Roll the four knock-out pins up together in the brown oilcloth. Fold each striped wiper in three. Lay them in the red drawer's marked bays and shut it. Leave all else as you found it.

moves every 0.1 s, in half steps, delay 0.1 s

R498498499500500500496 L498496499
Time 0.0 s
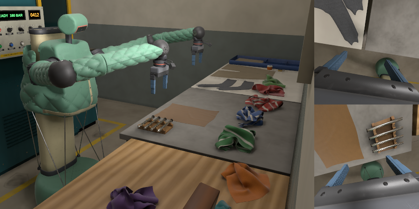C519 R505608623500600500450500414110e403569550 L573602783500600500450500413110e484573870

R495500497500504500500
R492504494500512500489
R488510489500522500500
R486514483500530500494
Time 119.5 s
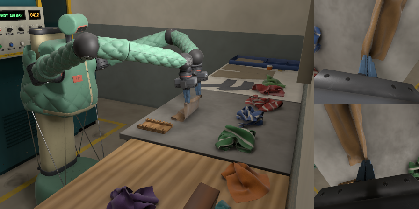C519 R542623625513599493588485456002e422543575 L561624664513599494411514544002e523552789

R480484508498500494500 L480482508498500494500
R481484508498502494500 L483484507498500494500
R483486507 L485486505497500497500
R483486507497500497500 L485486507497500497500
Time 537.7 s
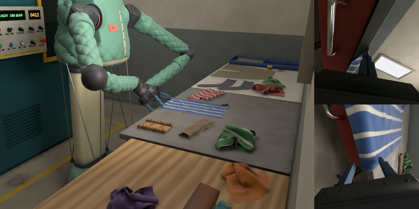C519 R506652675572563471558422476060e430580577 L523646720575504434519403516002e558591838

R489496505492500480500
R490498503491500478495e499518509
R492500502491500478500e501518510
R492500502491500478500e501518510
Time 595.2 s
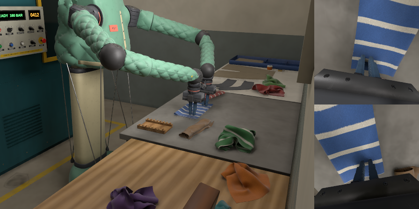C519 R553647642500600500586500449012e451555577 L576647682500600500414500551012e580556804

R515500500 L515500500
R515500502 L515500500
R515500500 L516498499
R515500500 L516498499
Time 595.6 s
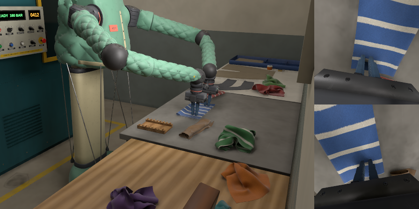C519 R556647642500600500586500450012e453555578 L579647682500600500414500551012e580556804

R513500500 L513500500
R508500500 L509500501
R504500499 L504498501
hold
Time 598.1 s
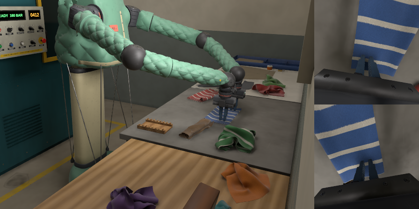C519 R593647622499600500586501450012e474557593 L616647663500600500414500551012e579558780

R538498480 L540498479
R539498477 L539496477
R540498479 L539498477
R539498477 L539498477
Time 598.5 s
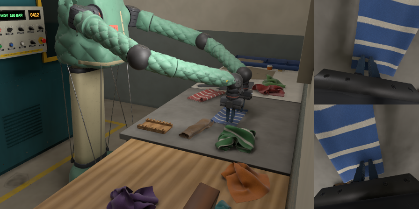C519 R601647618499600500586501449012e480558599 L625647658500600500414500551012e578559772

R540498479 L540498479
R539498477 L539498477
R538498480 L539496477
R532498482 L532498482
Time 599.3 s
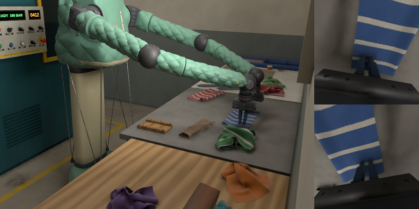C519 R614647611499600500586501449012e490558610 L637647652500600500414500551012e574559758

hold
hold
R496490501 L498490501
R496482501 L498482501
R496474501 L498472501
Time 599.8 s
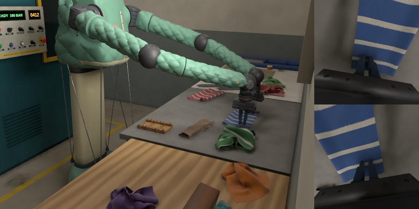C519 R614646611500600500586500449012e489558609 L637646652500600500414500551012e574558759

R496466499499500498503 L494466502
R488458489499500496500 L485458505
R481452479498500494506 L475454508499500498500
R476450470496500493500e487482479 L467452508497500497500e507484510
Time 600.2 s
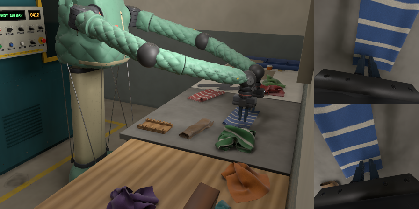C519 R612640609501600499586499449018e485555603 L636640652500600500414500551012e577555764

R472446463496500493504e479478473 L463448509497500497500
R469446461496500493500e477482472 L462446512497500497500
R469448459495500491503e474486470 L459448510499500496500
R469450461495500491500 L459450510499500496500
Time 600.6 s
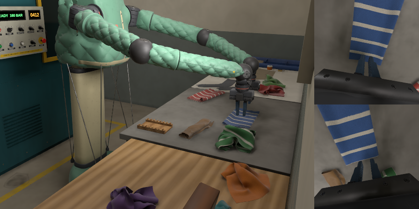C519 R607630602507600496586492450025e477548593 L629630654503600498414504551012e580550773

R469450459495500491504 L461448510497500497500
R469448461496500493500 L460450512497500497500
R470450465496500493500 L464452511497500497500
R477460472498500494500 L469460509
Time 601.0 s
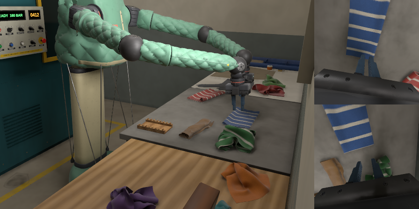C519 R601620594513599492585485450029e467544584 L621620656507600496414508550012e582546781

R484474482499500496500 L479472506499500498500
R491484492 L489486504
hold
L499498502
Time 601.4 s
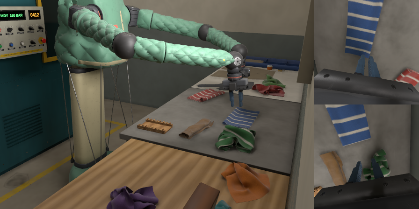C519 R598615590515598491585482450029e464542582 L617615657508600495414509550012e582544783

hold
R498496501
R498496501499500498500
hold
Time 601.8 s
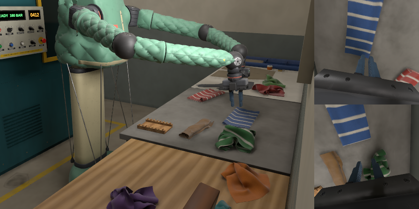C519 R598616590515598491585483450029e464542581 L617615657508600496414509550012e582544783

L499496502
L499496502
hold
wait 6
R488496493496502495500 L484496496497504497500
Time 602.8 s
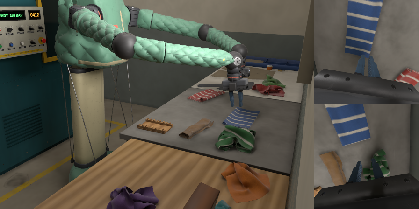C519 R598616590516598491585482450029e464542581 L617615657508600496414509550012e582544783

R474498483493504490500e486504490 L470494490493508492504
R460500471489506485500e461504476 L453492483490514486500
R452498467488506481500e449510472 L443488478486518483506
R448500461487506477500e443514470 L438488475486520483500
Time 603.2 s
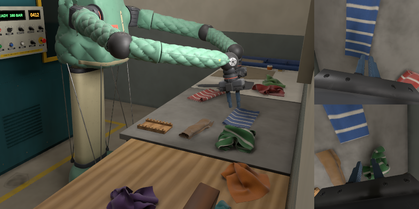C519 R593616586523596485581472449029e453542575 L611615654514598489419517556018e583545786

R450500461487508477500e441512472 L437490473486520483500
R451506463485508478500 L437494473486520481500
R454508466485508479500 L438494475486520481504e498510492
R462512472484504482500 L442496476485520484500e497512497
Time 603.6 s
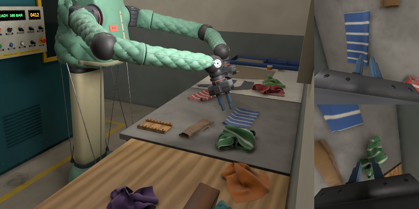C519 R583617578537589474573454449029e438543568 L598613649524594477431533564022e583545788

R470514478481500485500 L446498475481522487500e496520501
R476520484480498489500 L451502475481522487500e496524499
R481522485481498491500 L453502475481522487504
R481524485480500489500 L450504474481522487500
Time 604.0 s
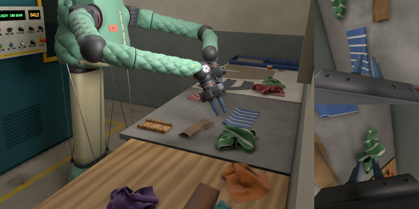C519 R577621573545581463568442455029e431545566 L587613643529588462445548569026e582548789

R481526485480500489500 L448506472480522489500
R481524487480498489500 L448502472479522488500
R481522485481498491500 L451502475481522487500
R484518490485498492500 L459502481486518490500
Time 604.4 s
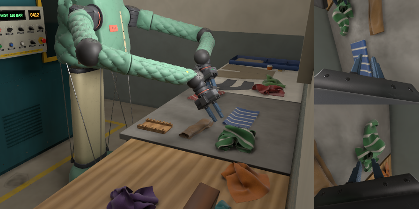C519 R573627569551571452563431465029e426550565 L577615637529579446461561569026e581554791

R490510495490500495500 L475498487490512495503
R496504499495500497500 L486498494493506498500
hold
hold
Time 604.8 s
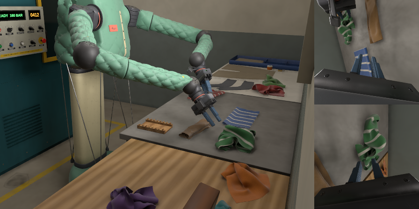C519 R571629567554567448561427469029e425552565 L572615634528574439469567567029e580556791

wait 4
R499496502
L501498504
hold
hold
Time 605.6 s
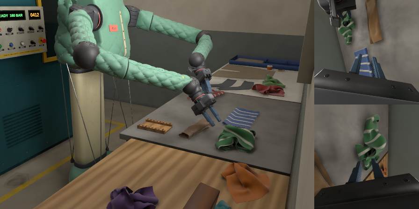C519 R571629567554567448561427469029e425552565 L572615634528574439468567567029e580556791

R499496504
hold
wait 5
R499494502503506495500
R499494502507510489500
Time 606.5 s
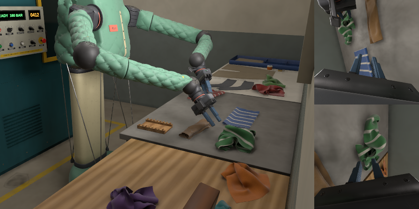C519 R571629568554567448561427469029e425552565 L572615634528574439468567567029e580556791

R499494502514516483500
R499492502517520480500
R499492504518522478500e504522507
R501492504518522478497
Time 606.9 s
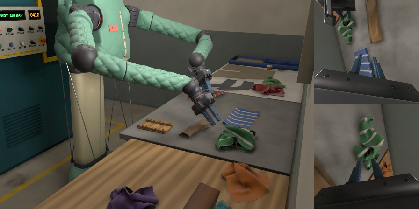C519 R571628568555565448547424455029e423555566 L572615634528574439468567567029e580556791

R499494504518522478500
R499492502520522477500
R499494502520522477500
R501492502518522478500
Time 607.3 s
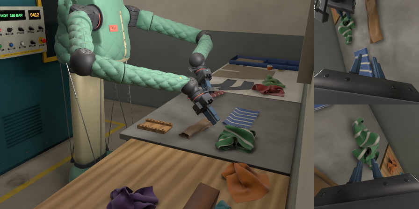C519 R571628568557564448526426438026e421559566 L572615634528574439468567567029e580556791

R499494504518524478500
R499492502518522478500
R499494502518522478497
R501492502518522478500
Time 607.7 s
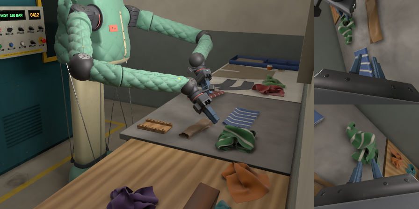C519 R571627568559561447501434425023e418566568 L572615634528574439468567567029e580556791

R501494504518522478500e508526512
R501494502518522478500
R500496500520524477500
R502498499520524477500 L499498502
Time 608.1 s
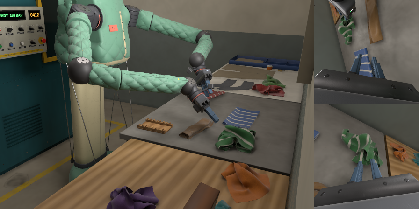C519 R572627568560559446478447418023e417571569 L572615634528574439468567567029e580556791

R507504496518522478497
R512510492518522478500
R515514487518522478500
R513514488516522478500e523532520
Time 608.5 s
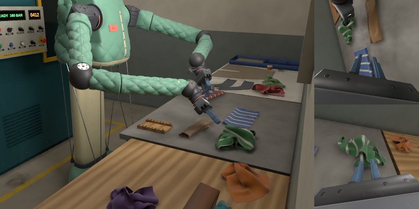C519 R574629566560557444457464417020e418578573 L572615634528574439468567567029e580556791

R510510493514518483500
R507506496509512489500
R503500497505506494500
R500498500
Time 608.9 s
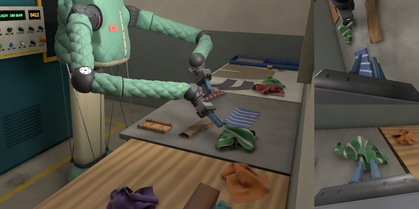C519 R576631564560556443447474419020e419581574 L572615634528574439468567567029e580556791

hold
hold
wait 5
R502498499
R503500497
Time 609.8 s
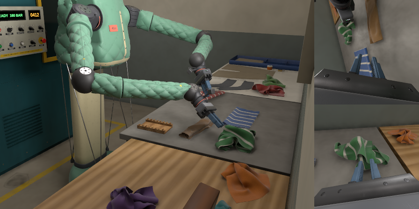C519 R576631564560556443447474419020e419581574 L572615634528574439468567567029e580556791

R507502496
R509502495
R511504495
R510504493
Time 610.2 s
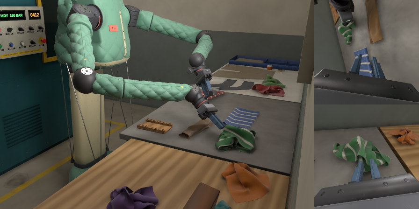C519 R578633562560556443447474419020e421581575 L572615634528574439468567567029e580556791

R508504491
R508504491
R506502494
R503500497
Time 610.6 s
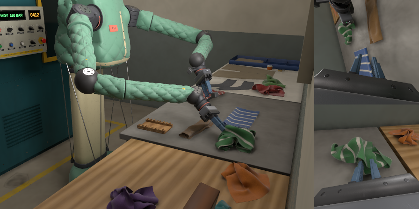C519 R580635560560556443447474419020e423582576 L572615634528574439468567567029e580556791

hold
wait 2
R501496502500500500493
hold
hold
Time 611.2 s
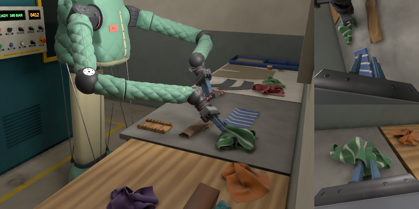C519 R580635559560556443447474419018e423582576 L572615634528574439468567567029e580556791

hold
R499496502500500500495
hold
hold
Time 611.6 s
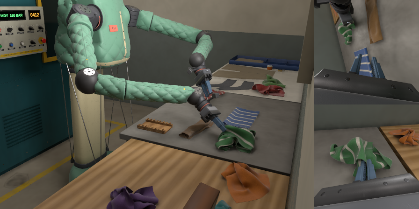C519 R580635559560556443447474419006e423582576 L572615634528574439468567567029e580556791

hold
R499496502499500498494
hold
hold
hold
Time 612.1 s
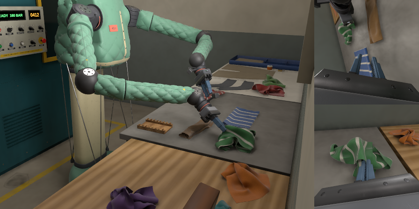C519 R580635559560555443447475419002e422582576 L572615634528574439468567567029e580556791

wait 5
R497490505
R495484506
R494478506
R492474507
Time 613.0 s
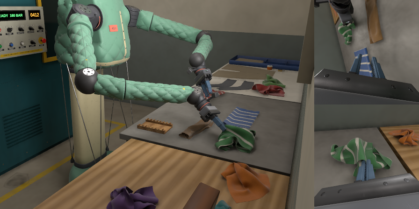C519 R580633560560555443447475419002e422582575 L572615634528574439468567567029e580556791

R490472507
R490472507
R494478506
R495484506e513492500
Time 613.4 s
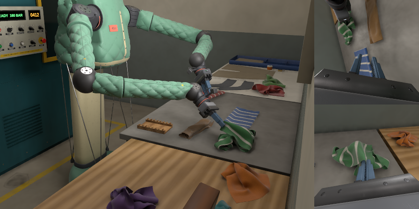C519 R578629561560555443447475419002e420580574 L572615634528574439468567567029e580556791

R497490505e515494502
Re514500504
hold
hold
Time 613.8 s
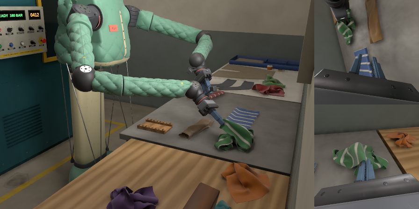C519 R578627561560555443447475419002e420579574 L572615634528574439468567567029e580556791

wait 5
R499492502495496504500
R497488503490490509500
R497484503485486513500
R494482502481482514500
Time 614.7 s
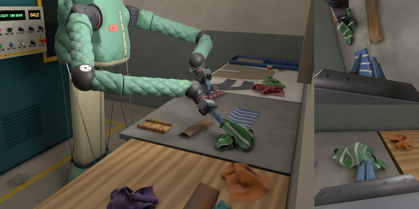C519 R577626561561555443453467418002e420577573 L572615634528574439468567567029e580556791

R494480502478480517500
R495480504478480517500
R497478505478482517500
R495482506480482517500
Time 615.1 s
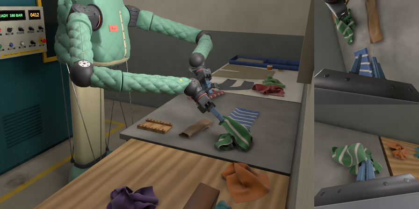C519 R576623561562554443469450419002e419572570 L572615634528574439468567567029e580556791

R495480504480480517500
R495480504478480517500e510472493
R495480504478480517500
R495480506480480517500
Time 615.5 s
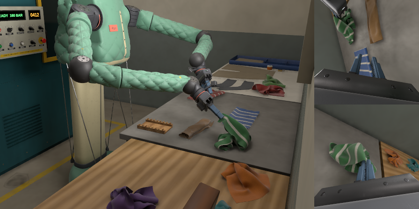C519 R576619562563553444487435425002e418565568 L572615634528574439468567567029e580556791

R495482506480482517500
R495480504480482517500
R495480504478482517500
R495476504478480515500
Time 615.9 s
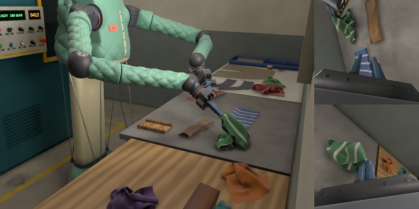C519 R575616562564553445505425435002e418560566 L572615634528574439468567567029e580556791

R494476508478480515500
R494472506478482515500e511472495
R494474506478482515500
R495470506477482513500
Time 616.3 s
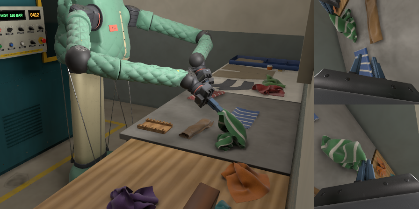C519 R574612563566551445522417449002e417554564 L572615634528574439468567567029e580556791

R494472508477480513500
R494472508477480513500
R494472508478482515500
R494472508478482515500
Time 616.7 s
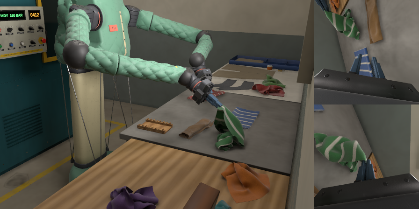C519 R573606564569549446536413467002e415549562 L572615634528574439468567567029e580556791

R494474508477482513500
R494472508477482513500
R494474508478482515500e510472497
R494470508478480515500e510470497
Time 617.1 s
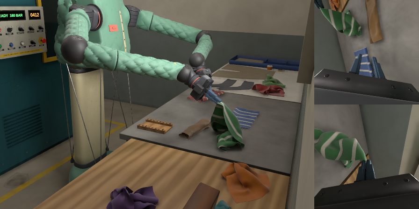C519 R572602565571547447548413487002e414543561 L572615634528574439468567567029e580556791

R495472510477480513500e505472496
R493472512477480513500
R493466512476482511500
R490462516478482509500
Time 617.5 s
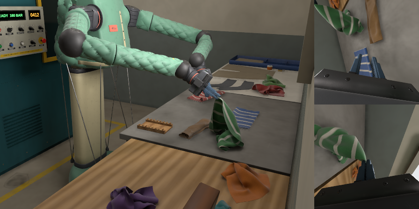C519 R571596567573546450557418508002e413537560 L572615634528574439468567567029e580556791

R491460517477482507500
R491462517475482508500
R492462521476482510500
R491464519478482509500
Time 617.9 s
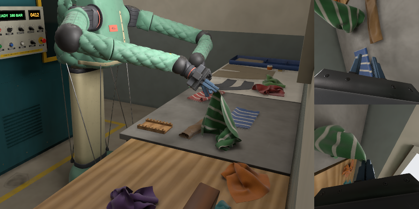C519 R569590569577542452559423526002e410533559 L572615634528574439468567567029e580556791

R493468517481484506500
R495478510489490504500
R498486507494496502500
R499494504
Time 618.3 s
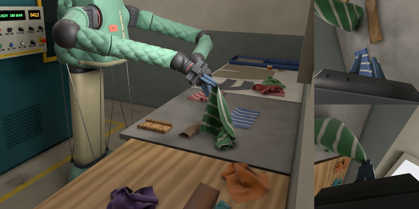C519 R568585572579540454559429540002e408529558 L572615634528574439468567567029e580556791

hold
hold
hold
hold
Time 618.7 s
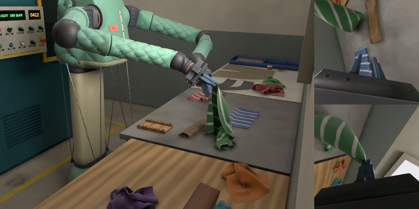C519 R568585572579540454559430540002e408529558 L572615634528574439468567567029e580556791

hold
hold
hold
R499496502498498501500
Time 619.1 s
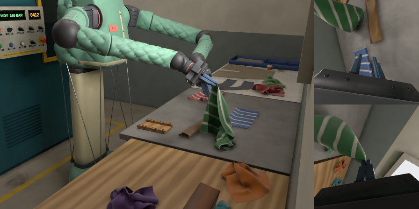C519 R568585572579540454559429539002e408529558 L572615634528574439468567567029e580556791

hold
hold
hold
hold
